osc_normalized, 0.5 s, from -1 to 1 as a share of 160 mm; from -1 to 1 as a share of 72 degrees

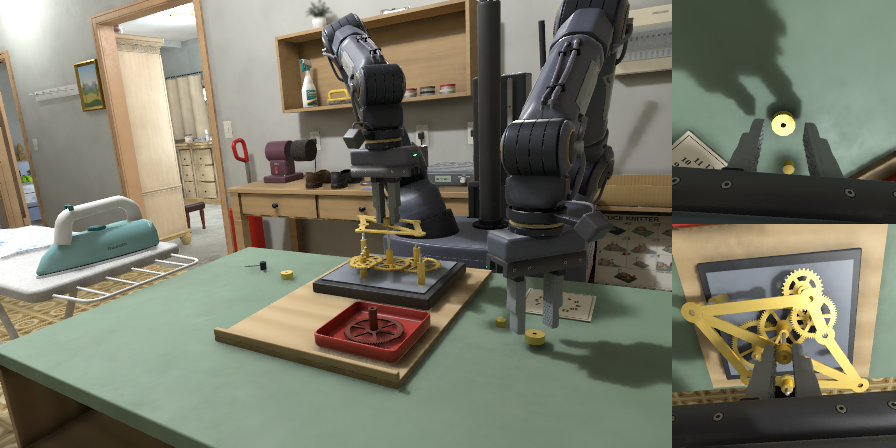R 433 -63 134, 0 0 -100, -1 -100 0, 15. L 555 201 33, 0 0 -100, 71 -71 1, 38. Base. Camera 1162 298 311, -82 -53 -22, -53 85 -8

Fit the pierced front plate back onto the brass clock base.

[0.001, -0.001, -0.080, 0.000, 0.000, 0.000, 0.99, 0.001, 0.007, -0.046, 0.000, 0.000, 0.000, 0.30, 0.000, 0.000, 0.000]
